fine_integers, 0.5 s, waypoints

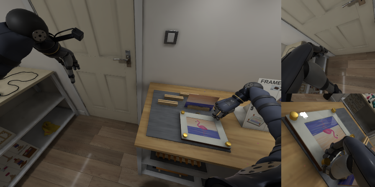R 363 -594 47, 0 0 -100, 5 100 0, 13, tips 14 32 124, 23 60 125, 5 60 125, -10 43 56, -22 42 51. L 610 142 341, 0 0 -100, -100 0 0, 96, tips 15 12 123, 21 -106 124, 4 -106 125, -13 -107 122, -28 -104 102. Base. Camera 131 -24 586, 72 -21 -66, -28 -96 0
36308,-59428,4711,859,31376,53,1295,1430,3216,12377,2322,5979,12474,536,6042,12450,-998,4292,5587,-2196,4224,5084,60951,14213,34073,22265,-22160,5,9600,1507,1198,12309,2108,-10565,12424,401,-10619,12530,-1252,-10689,12155,-2813,-10438,10222,0,0,0

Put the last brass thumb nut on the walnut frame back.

36230,-59420,4775,2634,31311,-95,0,1608,4711,11887,2194,5242,12227,540,5364,12166,-1010,4316,5577,-2161,4224,5075,60941,14194,34115,22262,-22164,12,9600,1507,1198,12309,2108,-10565,12424,401,-10619,12530,-1252,-10689,12155,-2813,-10438,10221,-12,-24,-2
